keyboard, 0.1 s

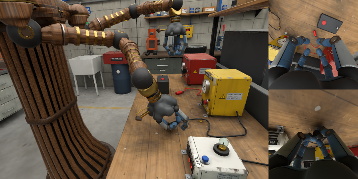R 161 406 534, 51 86 9, 50 -37 78, 9, tips 0 5 166, 31 1 187, -3 34 178, -35 0 179. L 255 143 942, 1 100 -7, -81 5 58, 40, tips 0 30 178, 30 0 179, 0 -30 179, -30 0 179. Camera 442, -2 38 93, 100 6 0

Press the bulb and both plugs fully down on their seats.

R> a1 r2 thumb 0 1 -2 index 2 1 0 middle -1 1 0
